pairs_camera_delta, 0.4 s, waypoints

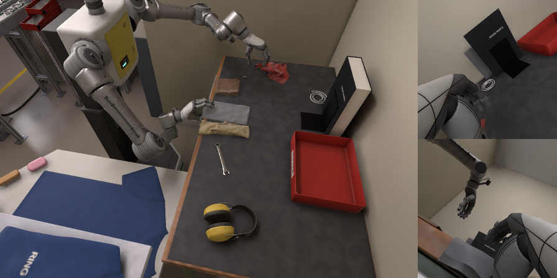R -1 -158 1277, 95 11 30, 30 -62 -72, 79, tips 11 3 134, 25 97 136, 7 98 136, -11 97 131. L 245 -390 1228, 15 64 75, -95 -12 29, 55, tips 13 -16 134, 25 -86 136, 7 -87 135, -11 -87 131. Base. Camera 1820, -1 -62 -78

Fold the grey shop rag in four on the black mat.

R: position x=-13 y=-4 z=-1 rotation rx=+0.0 ry=+0.0 rz=-0.1 grip=-28 thumb thumb_x=+1 thumb_y=+19 thumb_z=+0 index index_x=+0 index_y=-10 index_z=+0 middle middle_x=+0 middle_y=-7 middle_z=-1 ring ring_x=+0 ring_y=-8 ring_z=+0 | L: position x=+0 y=+0 z=+0 thumb thumb_x=+0 thumb_y=+0 thumb_z=+0 index index_x=+0 index_y=+0 index_z=+0 middle middle_x=+0 middle_y=+0 middle_z=+0 ring ring_x=+0 ring_y=+0 ring_z=+0 | base forward=+0 left=+0 turn_left=+0.0
